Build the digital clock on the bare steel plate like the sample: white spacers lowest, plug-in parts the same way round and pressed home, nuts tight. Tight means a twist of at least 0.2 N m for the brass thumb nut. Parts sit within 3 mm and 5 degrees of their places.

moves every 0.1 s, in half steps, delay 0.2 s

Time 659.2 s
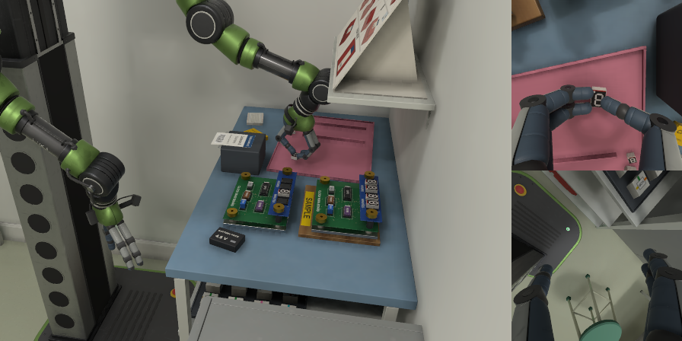C531 R419697478523596483560472425126t500425646i512574647m488574647e354581485 L528668550502600500425501566009t500514629i512487631m488487630e466580568

L472426381501610501500
L476432366501594501500
L475452356501578504500
L475484359501560504500
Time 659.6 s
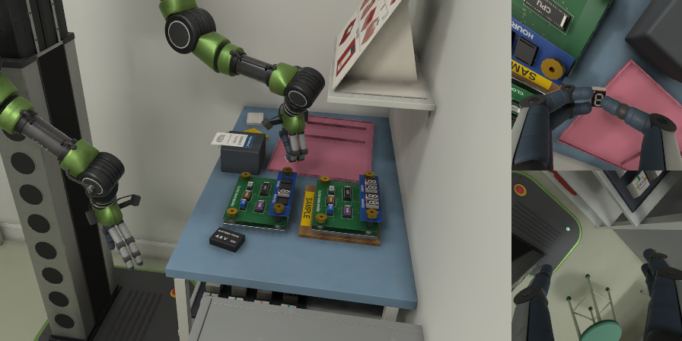C531 R419697478523596483560472425126t500425646i512574647m488574647e354581485 L524657531502600500481501598009t500514629i512487631m488487630e456583561

L476508374503546503500
L480520401501532501500
L485520428500522500500
L490512459497512500500
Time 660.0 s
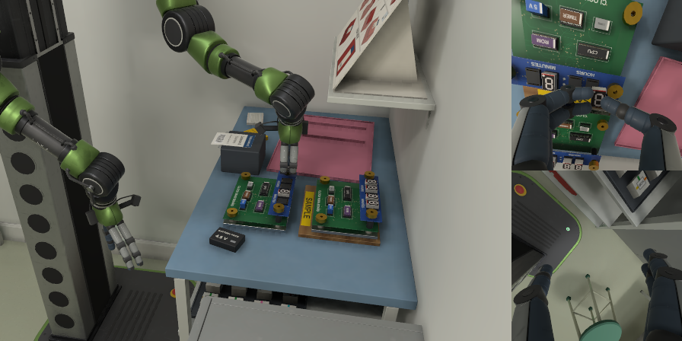C531 R419697478523596483560472425126t500425646i512574647m488574647e354581485 L520657508500600501512499599009t500514629i512487631m488487630e458577548

hold
hold
L497500503
hold
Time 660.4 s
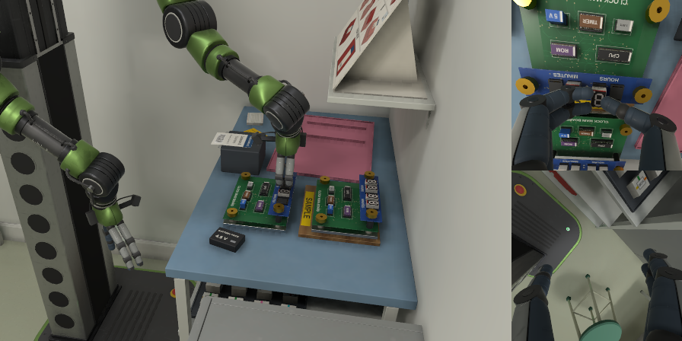C531 R419697478523596483560472425126t500425646i512574647m488574647e354581485 L519659503500600500517500599009t500514629i512487631m488487630e459575544

hold
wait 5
L500502503
L500504503
L500506503
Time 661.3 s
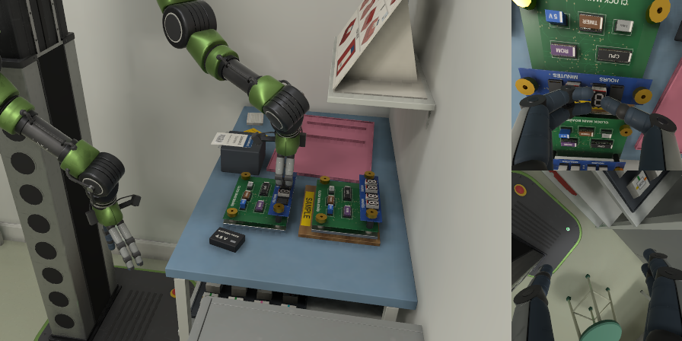C531 R419697478523596483560472425126t500425646i512574647m488574647e354581485 L519659503500600500517500599009t500514629i512487631m488487630e459575544

L497506503
L497506503
L497506503
L499506501
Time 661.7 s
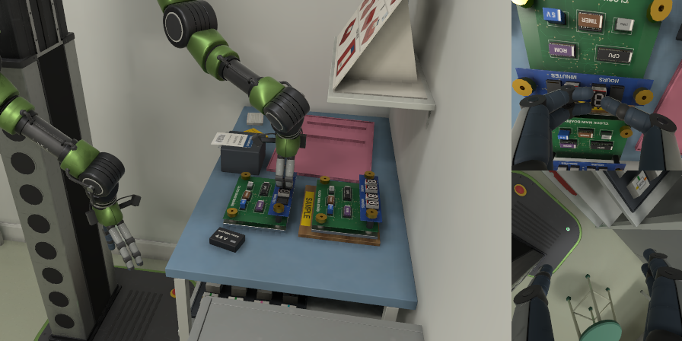C531 R419697478523596483560472425126t500425646i512574647m488574647e354581485 L519660503500600500517500599009t500514629i512487631m488487630e459574544

L499506501
hold
hold
hold
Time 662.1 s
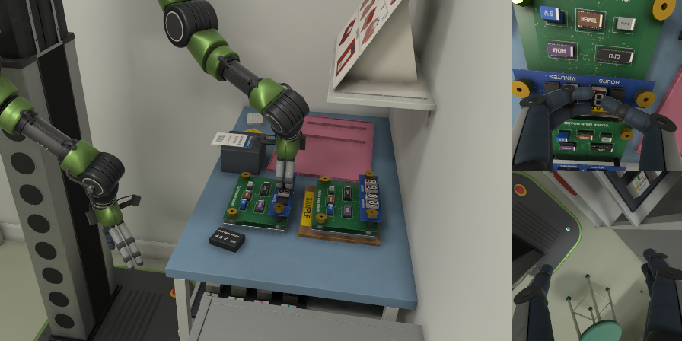C531 R419697478523596483560472425126t500425646i512574647m488574647e354581485 L519661503500600500517500599009t500514629i512487631m488487630e460574544

L499504501
L499508501
L499512501
L497514503
L497518503
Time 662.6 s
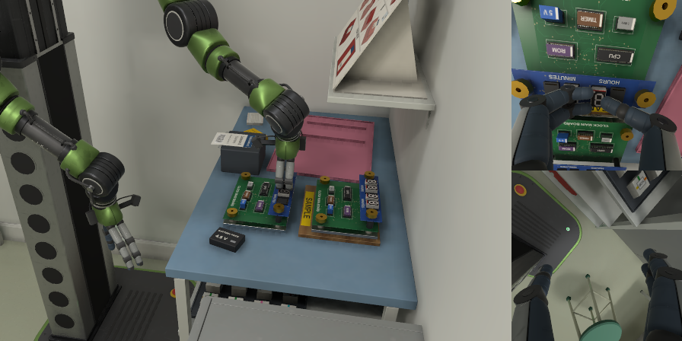C531 R419697478523596483560472425126t500425646i512574647m488574647e354581485 L519661503500600500517500599009t500514628i512487631m488487630e460573543

L497520503
L497520503
hold
hold
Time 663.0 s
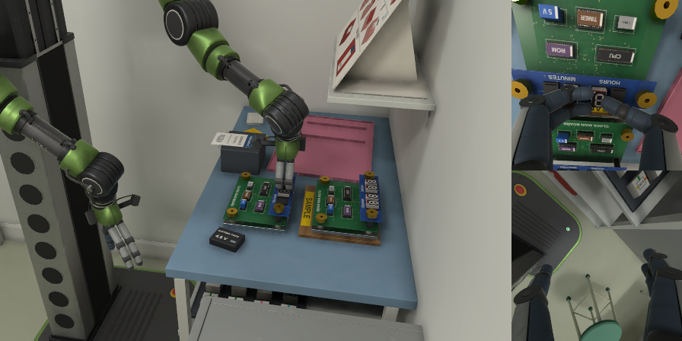C531 R419697478524596483560472425126t500425646i512574647m488574647e354581485 L519662503501600500517500599010t500514627i512487630m488487630e461573543

hold
L499508501t500496499i500504499m500503499
L499500501t500499500i500501500m500501500
L499498501t500502500i500499500m500498500
L499494501t500503500i500497500m500497500
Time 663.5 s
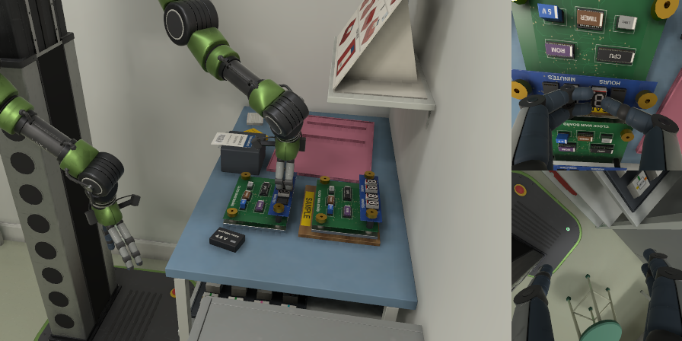C531 R419697478524596483560472425126t500425646i512574647m488574647e354581485 L519662503500600500517500599010t500514627i512487630m488487630e461573543

L501478510500496500500t500505500i500495500m500495500
L501462527500494500500t500506501i500493500m500493500
L507460566500484500500
L511472608500474500500t500503502i500496501m500496501
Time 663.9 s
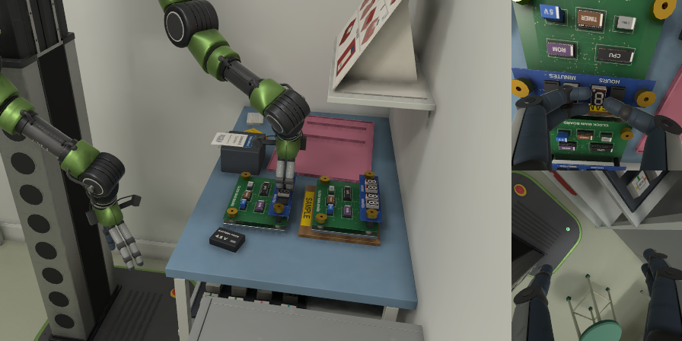C531 R419697478523596483560472425126t500425646i512574647m488574647e354581485 L520658505500600500515500599021t500520628i512482630m488481630e459575545

L517488639500466500500
L518502649500464500500t500502501
L519510650500464500500
L518516649500464500500
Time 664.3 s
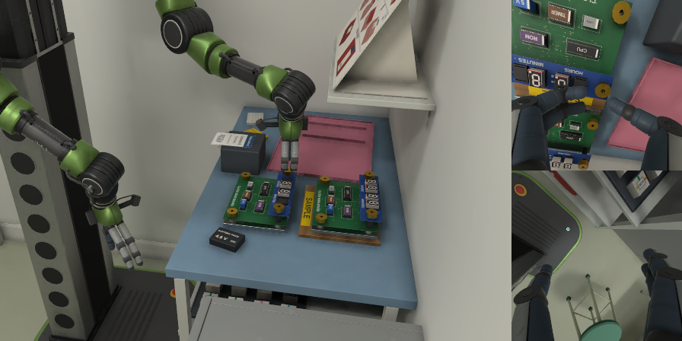C531 R419697478523596483560472425126t500425646i512574647m488574647e354581485 L522656527500600500496500600026t500522629i512479631m488479631e455583558

L518518649500464500500
L517522647500464500500
L519522647500464500500
L519522647501462499500
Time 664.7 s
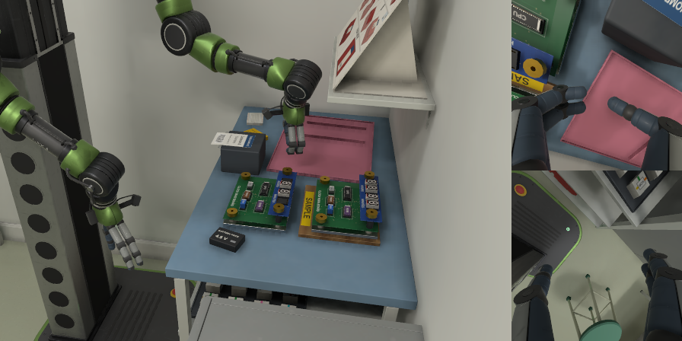C531 R419697478523596483560472425126t500425646i512574647m488574647e354581485 L525659549500600499477501597027t500523629i512479631m488479631e453586569

L519520647503462500500
L519522647503462500500
L519520647500464500500
L519520647500464500500
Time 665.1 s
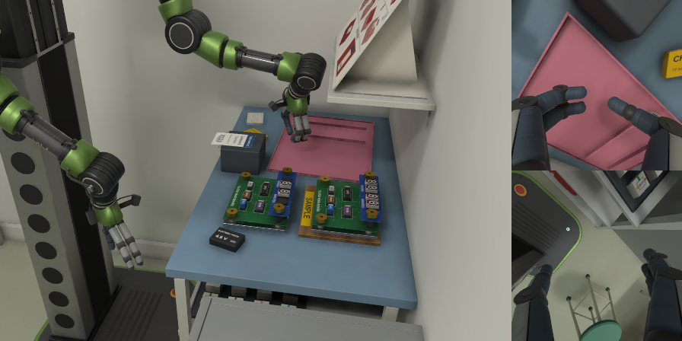C531 R419697478523596483560472425126t500425646i512574647m488574647e354581485 L529663574500600499457500590027t500523629i512479631m488479631e455587577

L519520647500464500500
L519520644503464500500
L519518633503466500500
L517516619503470500500
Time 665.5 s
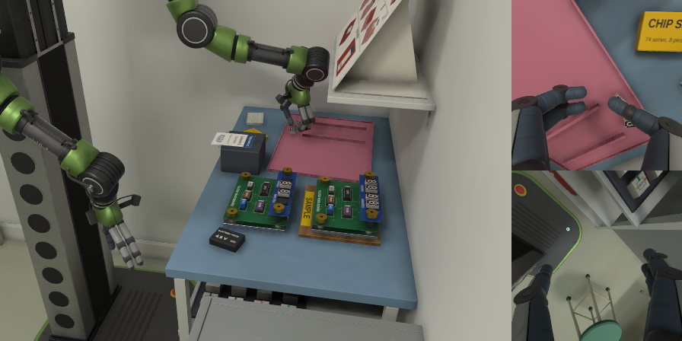C531 R419697478523596483560472425126t500425646i512574647m488574647e354581485 L533667602499600499436500577027t500523629i512479631m488479631e461584586

L511512593501476499500
L507508569501482499500
L503504540
hold
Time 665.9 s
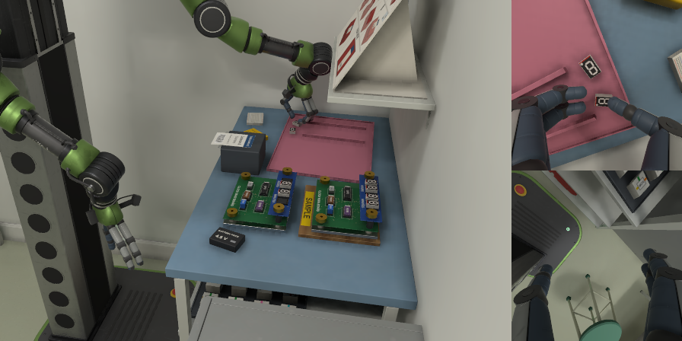C531 R420697478523596483560472425126t500425646i512574647m488574647e354581485 L535669617500600499427500568027t500523629i512479631m488479631e469580593

hold
L499498499500500500500
hold
hold
hold
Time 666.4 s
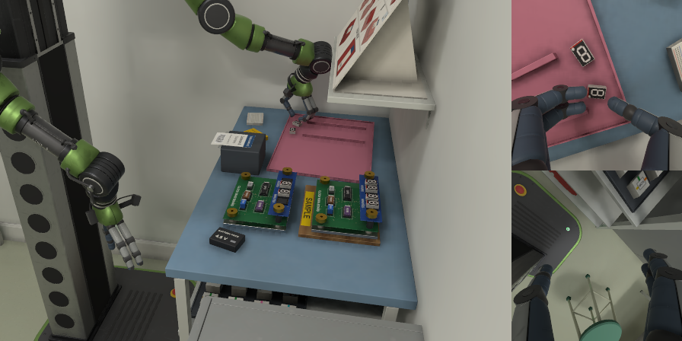C531 R419697478523596483560472425126t500425646i512574647m488574647e354581485 L535670619500600499426500567027t500523629i512479631m488479631e471578595

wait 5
L499514499
L497528500501500499500
L497526500
L497516500
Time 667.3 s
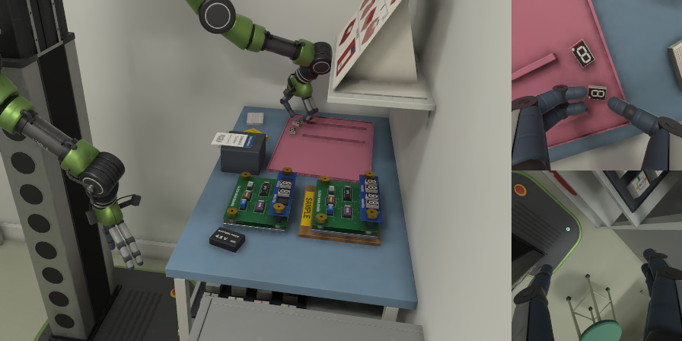C531 R419697478523596483560472425126t500425646i512574647m488574647e354581485 L535672619500600500426500567027t500523629i512479631m488479631e472577595

hold
hold
hold
Lt500496500i500504500m500504500
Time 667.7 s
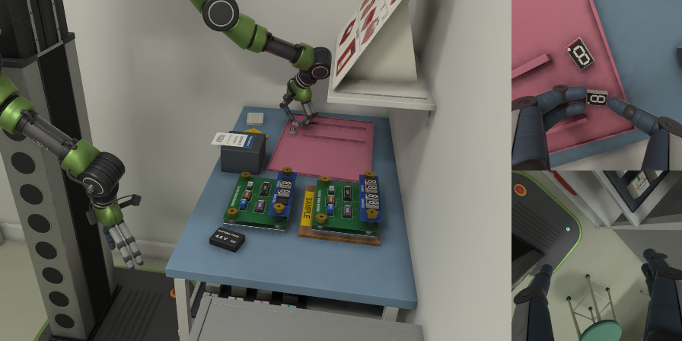C531 R419697478523596483560472425126t500425646i512574647m488574647e354581485 L535674619500600500426500567027t500523629i512479631m488479631e473577595

Lt500495500i500505500m500505500
Li500505500m500505500
Lt500500501i500502500m500502500
Lt500498499i500502499m500502499
Lt500497498
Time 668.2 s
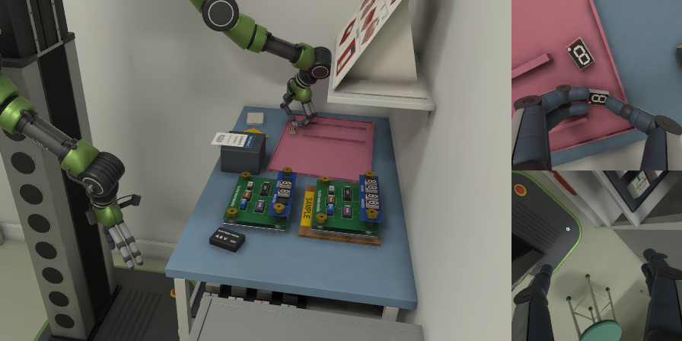C531 R419697478523596483560472425126t500425646i512574647m488574647e354581485 L535674619500600500426500567019t500519629i512483631m488483631e473577595

Lt500496498i500503498m500503498
hold
Lt500496499i500504499m500504499
Li500504498
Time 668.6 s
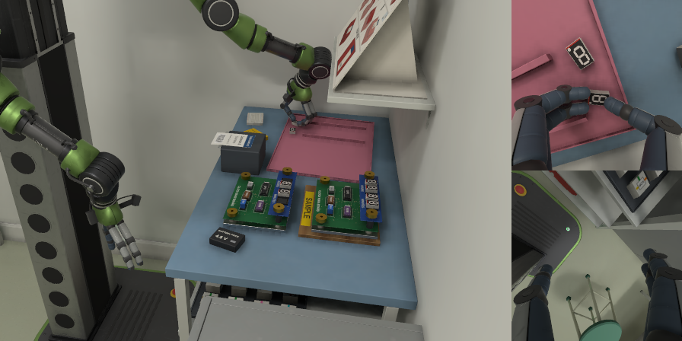C531 R419697478523596483560472425126t500425646i512574647m488574647e354581485 L535674619500600500426500567017t500518628i512483630m488483630e473577595

Lt500495498m500504498
Li500505498m500505498
Lt500494497
L499486496500502500500
L497464489500508500500t500493496i500506497m500506497
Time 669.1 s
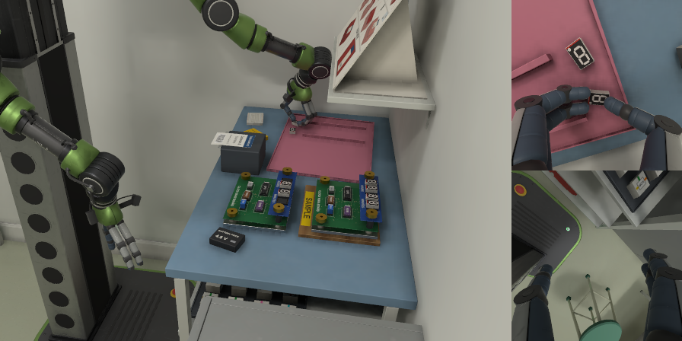C531 R419697478523596483560472425126t500425646i512574647m488574647e354581485 L535674619500600500426500567017t500518629i512483631m488483631e473577595

L493446459500528500500
L485444414500556500500
L478452373500584500500
L473464349500598500500
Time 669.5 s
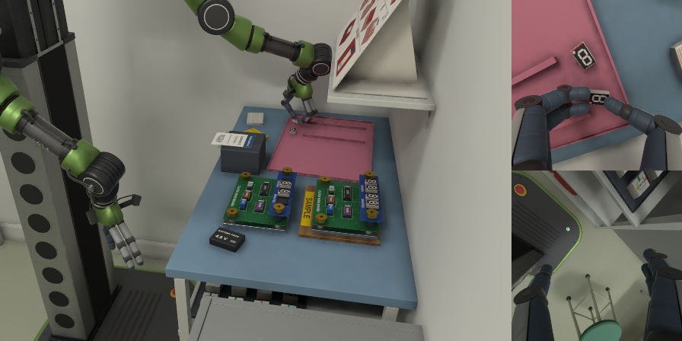C531 R420697478523596483560472425126t500425646i512574647m488574647e354581485 L535668616500600500432500573017t500518629i512483631m488483631e465582591

L473472343500604500500
L475478342500606500500
L476480343500606500500
L473480343500606500500
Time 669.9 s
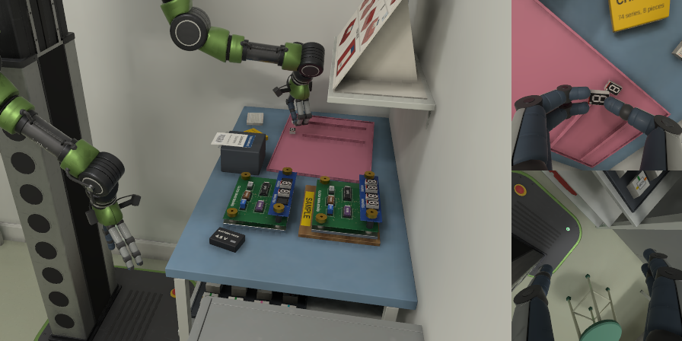C531 R419697478523596483560472425126t500425646i512574647m488574647e354581485 L531662591500600500481500598017t500518629i512483631m488483631e449589582

L473480343499606499500
L473480343499606499500
L475480344497606500500
L476480343499604501500
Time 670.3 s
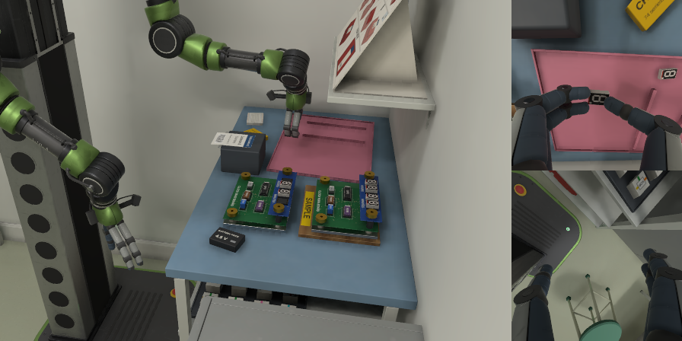C531 R419697478523596483560472425126t500425646i512574647m488574647e354581485 L528659564500600501542499591017t500518629i512483631m488483631e439592578

L476482343499604501500
L478482342497606500500
L478488350497602500500
L479498363497596500500
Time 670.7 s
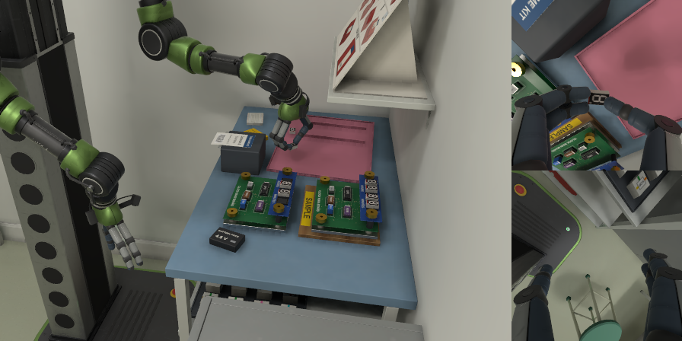C531 R419697478523596483560472425126t500425646i512574647m488574647e354581485 L523655534500600501590500543017t500518629i512483631m488483631e436592574

L482512388497582500500
L486524418497564500500
L492526452497542500500
L494518477497522500500
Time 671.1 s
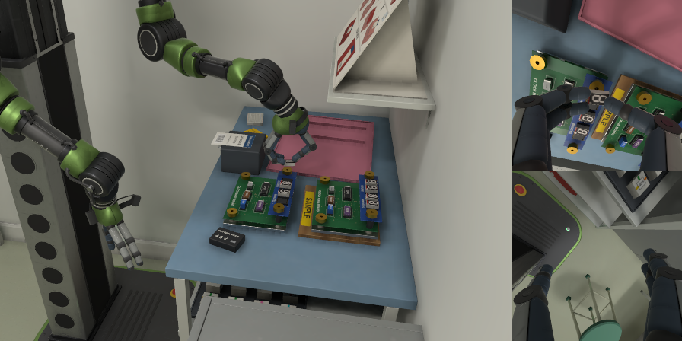C531 R419697478523596483560472425126t500425646i512574647m488574647e354581485 L520656515500600501600500497017t500518629i512483631m488483631e437591570

hold
hold
hold
hold
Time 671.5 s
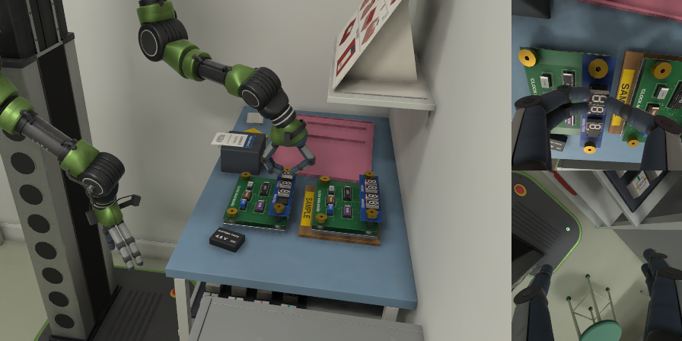C531 R419697478523596483560472425126t500425646i512574647m488574647e354581485 L520659510500600500599500483017t500518629i512483631m488483631e438591570

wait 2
L500502503
L500504503
L500508503
L499508501
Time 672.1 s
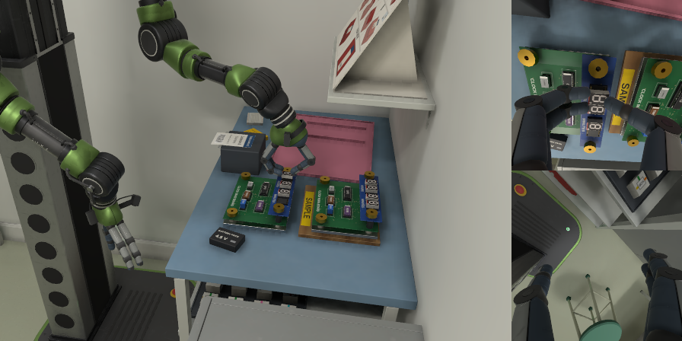C531 R419697478523596483560472425126t500425646i512574647m488574647e354581485 L520659511500600500599500483017t500518629i512483631m488483631e438591570

L499508501
L499506501
L499506501
L499506501
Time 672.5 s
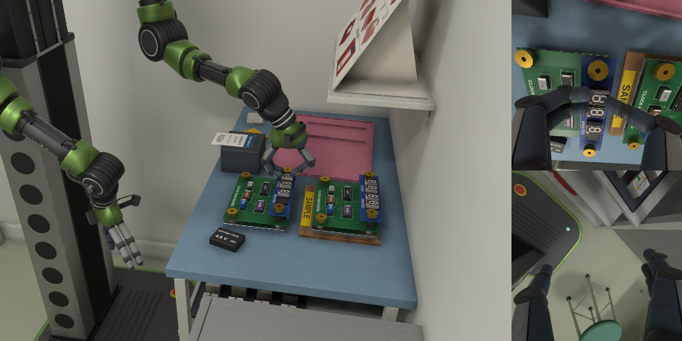C531 R419697478523596483560472425126t500425646i512574647m488574647e354581485 L520660511500600500599500484017t500518629i512483631m488483631e438591569

hold
hold
hold
L499504501
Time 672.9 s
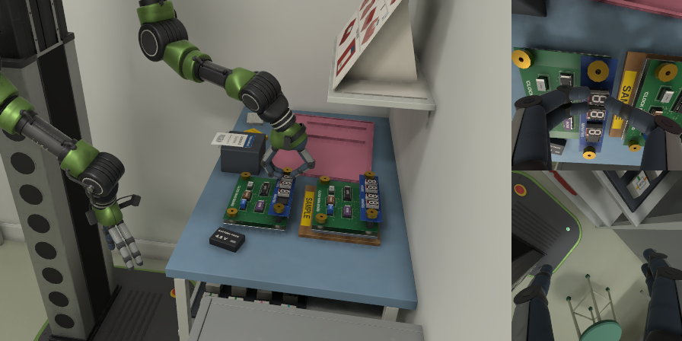C531 R419697478523596483560472425126t500425646i512574647m488574647e354581485 L520661511500600500599500483017t500518628i512483631m488483631e438591569

L499508501
L499512501
L499516501
L499520501
R500500500 L499522501
hold
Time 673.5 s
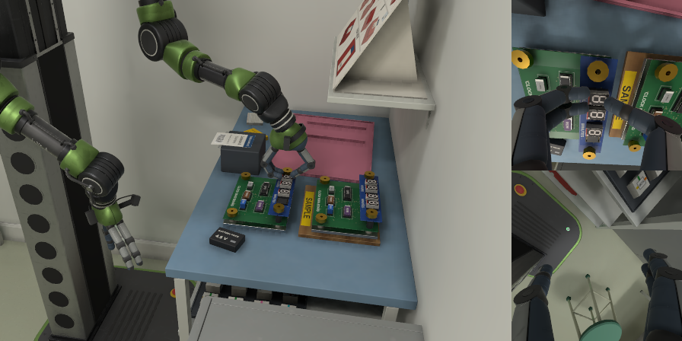C531 R419697478524596483560472425126t500425646i512574647m488574647e354581485 L520661511501600500599499483017t500518628i512483630m488483630e438591569

L499520501
hold
hold
L499508501t500496499i500504499m500504499
L499500501t500500501i500501500m500501500
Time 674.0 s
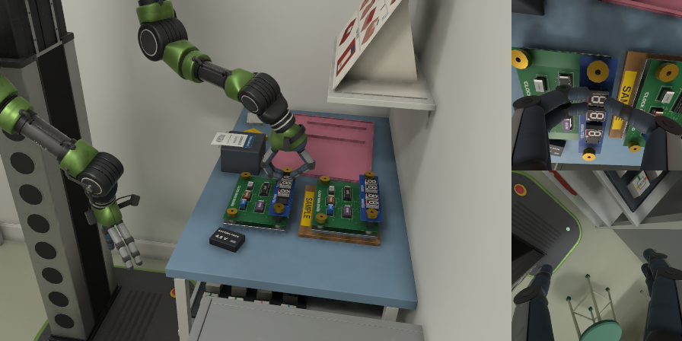C531 R419697478524596483560472425126t500425646i512574647m488574647e354581485 L520662511501600500599499483018t500517627i512483630m488482629e438591569

L500498500t500502500i500498500m500499500
L500494503t500503500i500497500m500497500
L500478511501496501500i500497500m500497500
L501462527500486500500i500497500m500497500
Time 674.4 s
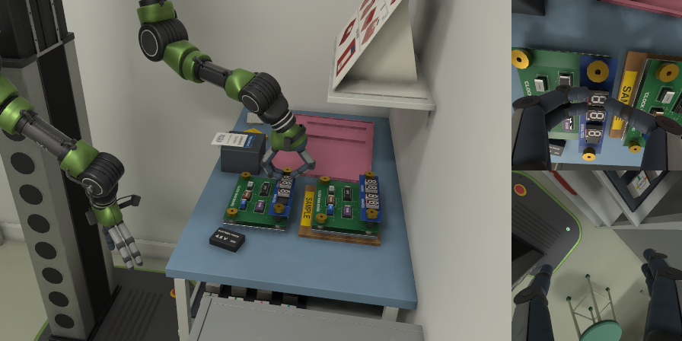C531 R419697478523596483560472425126t500425646i512574647m488574647e354581485 L520662511500600500599500483021t500519627i512481630m488481630e438591569

L505464568499466501500t500502501
L511482610499444501500t500502502m500498501
L514502641499430501500t500503502i500499501
L517514653500424500500
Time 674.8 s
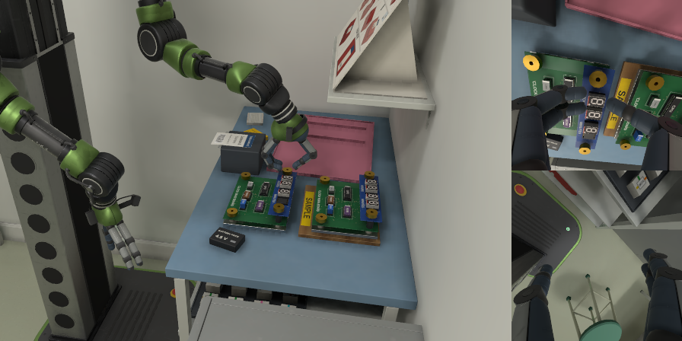C531 R419697478523596483560472425126t500425646i512574647m488574647e354581485 L521657520500600499600500499025t500521628i512479630m488479630e436592573

L518520654501422501500
L517524653501422501500
L517524653501422501500
L517526653503422500500
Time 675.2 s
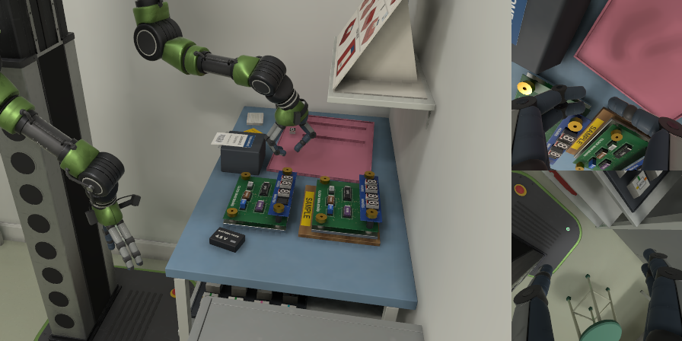C531 R419697478523596483560472425126t500425646i512574647m488574647e354581485 L524659545499600498590502543028t500523629i512478631m488478631e433593579

L517524653503422500500
L517524653503422500500
L515524654501422501500
L515524651501424501500
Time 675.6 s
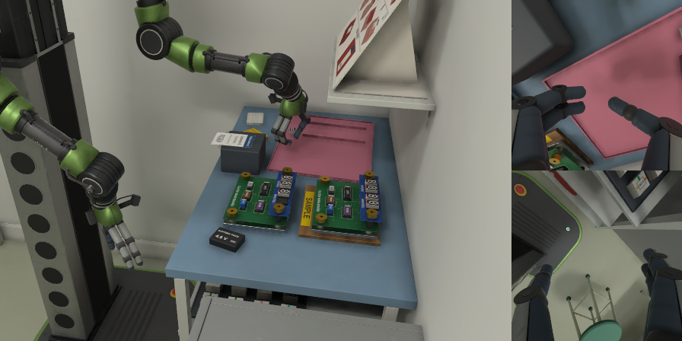C531 R419697478523596483560472425126t500425646i512574647m488574647e354581485 L527664571499600498562502578028t500523629i512478631m488478631e434593581

L515522640503430500500
L514520624503438500500
L511514599503450500500
L507510572501462499500
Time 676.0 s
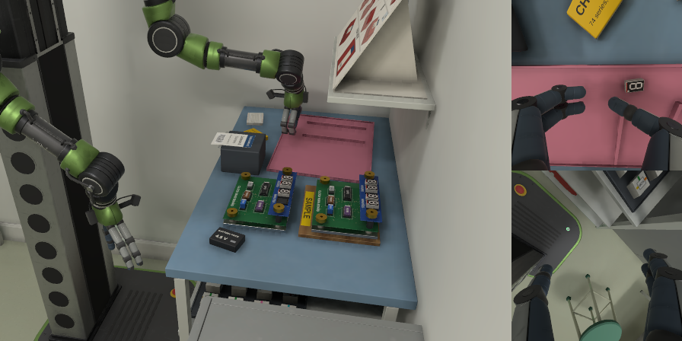C531 R419697478523596483560472425126t500425646i512574647m488574647e354581485 L530668598499600498520502598028t500523629i512478631m488478631e442592584

L503506542501478499500
hold
hold
hold
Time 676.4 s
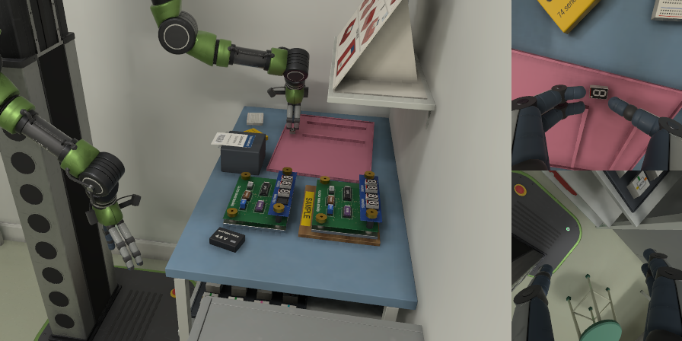C531 R419697478523596483560472425126t500425646i512574647m488574647e354581485 L530670605500600499507501600028t500523629i512478631m488478631e446591586

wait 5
L500514500501498501500
L500528500
L500528500
L499516499
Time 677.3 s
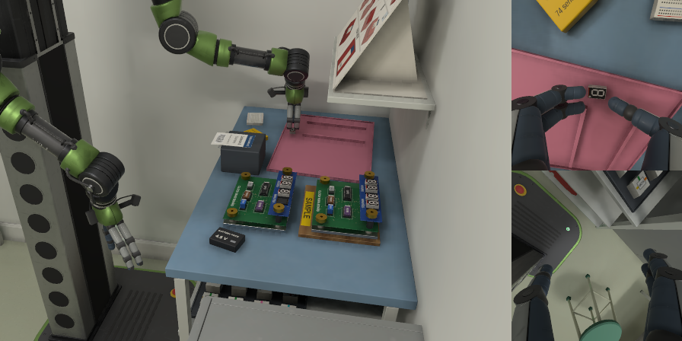C531 R419697478523596483560472425126t500425646i512574647m488574647e354581485 L530671605500600499507501600028t500523629i512478631m488478631e447590586

hold
hold
hold
Lt500496501i500505500m500505500
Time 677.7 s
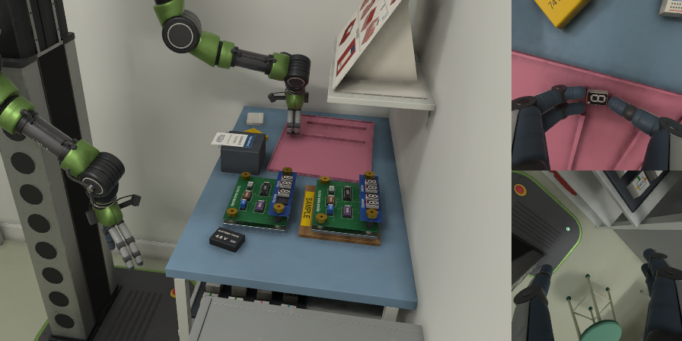C531 R419697478523596483560472425126t500425646i512574647m488574647e354581485 L531674605499600499507501600028t500523629i512478631m488478631e448590586

hold
Lt500495500i500505500m500505500
Lt500495500i500506500m500505500
Lt500499499i500501499m500501499
Lt500497498i500502498m500502498
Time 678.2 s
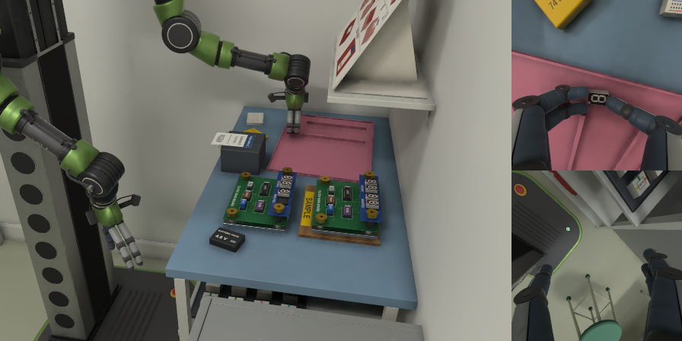C531 R419697478523596483560472425126t500425646i512574647m488574647e354581485 L531674605500600499507501600019t500519630i512483631m488483631e448590586

Lt500497498i500502498m500502498
Lt500495498i500504499m500503499
Lm500504499
Lt500495498i500505498
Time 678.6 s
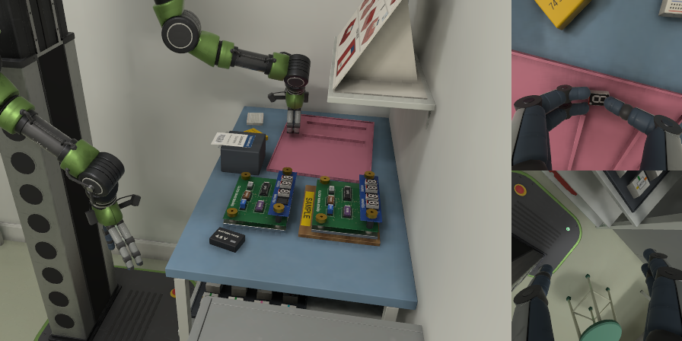C531 R419697478523596483560472425126t500425646i512574647m488574647e354581485 L531674605500600499507501600017t500518629i512483630m488483630e448590586

Lt500494498m500505498
Lt500494497i500506497m500506497
L499496499
L499476493500504500500t500493496i500507497
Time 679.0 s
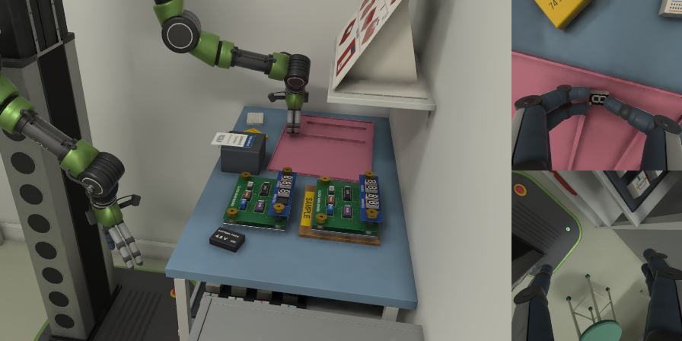C531 R419697478523596483560472425126t500425646i512574647m488574647e354581485 L531673605500600499507501600017t500518629i512483631m488483631e448590586

L496454479500510500500
L490442439501524499500
L485444397501540499500
L481456364500552500500
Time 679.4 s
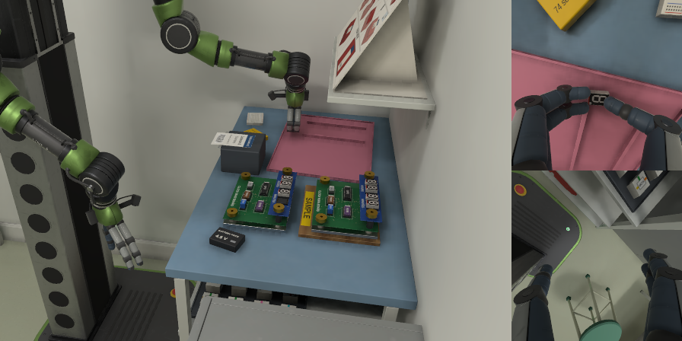C531 R419697478523596483560472425126t500425646i512574647m488574647e354581485 L530668601500600500512500599017t500518629i512483631m488483630e445591585

L479464351500558500500
L479472349500560500500
L479476349500562500500
L479476349499562501500
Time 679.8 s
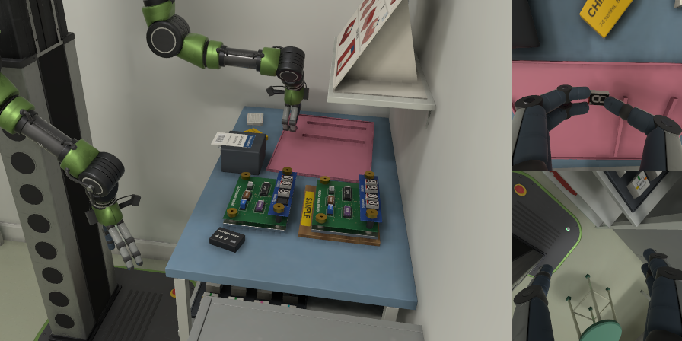C531 R419697478523596483560472425126t500425646i512574647m488574647e354581485 L527661578500600501542499591017t500518629i512483631m488483630e437593581

L478476347497562500500
L478476347497560500500
L479476346497560500500
L481478347499560499500
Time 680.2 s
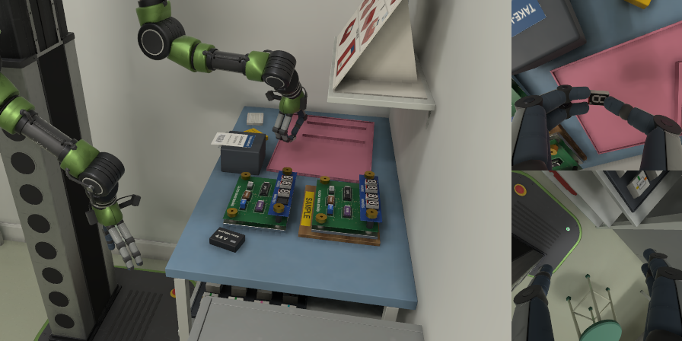C531 R419697478523596483560472425126t500425646i512574647m488574647e354581485 L524658555500600501569499573017t500518629i512483631m488483630e435593578

L481480347499560499500
L481484347497560500500
L479486346499562501500
L478490347499562501500
